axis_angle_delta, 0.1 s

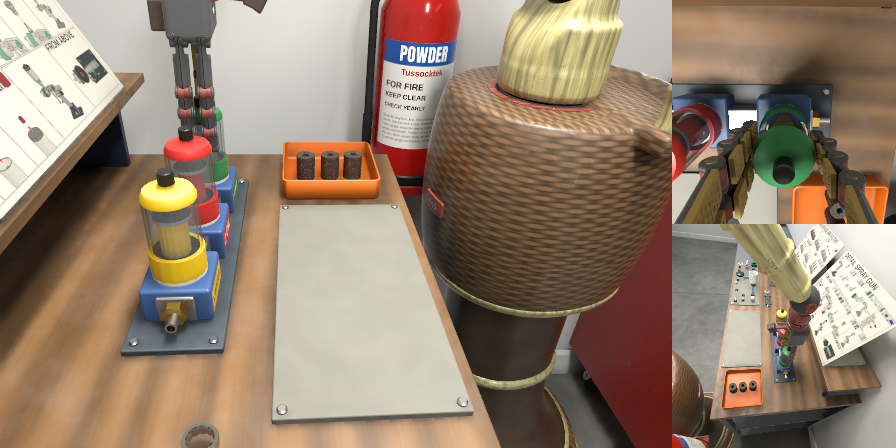R 570 0 984, 1 0 -100, -15 -99 0, 52. Camera 580 672 1242, -25 -81 -53, -96 27 3

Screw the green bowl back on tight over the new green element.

position: -0.2 0.0 0.0; rotation: 0.02 0.00 -1.00 27.7; gripper: 4.1
